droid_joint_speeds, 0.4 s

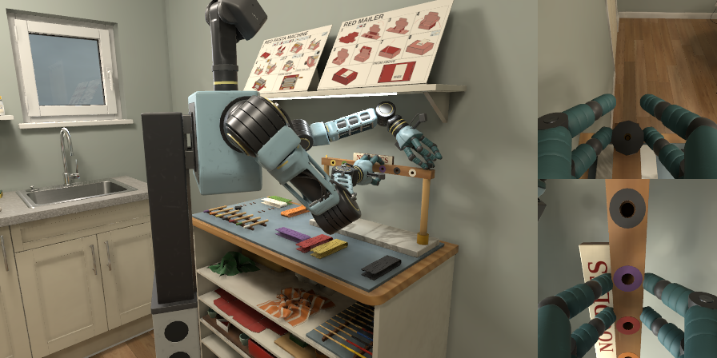R joints 42 -4 -66 75 -46 -34 -100, 601 184 1146, 86 50 1, 1 0 -100, 21, tips 19 -18 131, 19 19 131, -19 19 131, -19 -18 131. L joints 71 9 -38 46 75 -71 46, 696 27 1190, 33 -68 -65, -90 -44 0, 21, tips 19 19 131, 19 -18 131, -19 -21 132, -19 22 133. Torso joints 841. Base. Camera -85 -911 1368, 25 95 -20, 96 -26 -2

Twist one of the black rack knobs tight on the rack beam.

[0.00, 0.01, 0.00, 0.01, 0.00, 0.00, 0.00, 0.95, 0.000, 0.000, 0.000, 0.000, 0.000, 0.000, 0.000, 0.000, 0.000, 0.000, 0.000, 0.000, -0.41, 0.29, -0.37, 1.39, -1.41, 0.33, 2.58, 0.62, 0.000, 0.009, 0.001, 0.000, -0.011, 0.000, 0.000, -0.017, 0.000, 0.000, 0.023, -0.003, 0.000, 0.000, 0.000, 0.000]
